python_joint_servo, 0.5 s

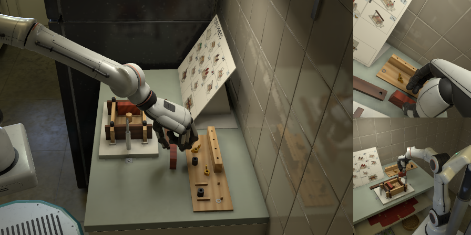R joints 30 10 106 -1 31 -17, 618 -282 80, 2 -1 -100, 91 -42 3, 34, tips 22 39 176, 34 94 178, 9 94 178, -14 57 94, -30 55 85. Torso joints 404. Base. Camera 204 -1141 950, 34 70 -62, 91 -41 3
arm.servo_j([0.521, 0.168, 1.842, -0.021, 0.536, -0.305])
arm.gripper.move(0.034)
arm.move_thumb(0.022, 0.039, 0.176)
arm.move_index(0.034, 0.094, 0.178)
arm.move_middle(0.009, 0.094, 0.178)
arm.move_ring(-0.014, 0.057, 0.094)
arm.move_little(-0.030, 0.055, 0.085)
torso.move(0.404)
base.move(0.000, 0.000, 0.000)

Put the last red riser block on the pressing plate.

arm.servo_j([0.518, 0.165, 1.846, -0.025, 0.534, -0.297])
arm.gripper.move(0.033)
arm.move_index(0.034, 0.093, 0.178)
